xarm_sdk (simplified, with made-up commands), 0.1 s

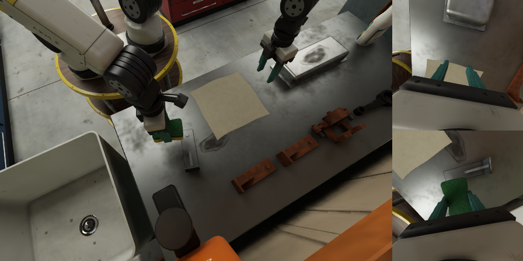R 563 26 108, 4 6 -100, 94 -34 2, 55. L 522 449 93, 0 0 -100, 100 -1 0, 52. Camera 815 13 629, -36 17 -92, 47 88 -3
right.set_servo_cartesian([562.9, 25.7, 108.0, 179.0, -4.2, 69.9])
right.set_gripper_position(425)
left.set_servo_cartesian([522.3, 448.7, 92.8, 179.8, -0.1, 89.3])
left.set_gripper_position(398)

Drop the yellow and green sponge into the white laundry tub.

right.set_servo_cartesian([560.1, -29.2, 107.4, 178.8, -3.2, 73.5])
right.set_gripper_position(417)
left.set_servo_cartesian([522.6, 417.4, 84.8, 179.8, 0.0, 89.3])
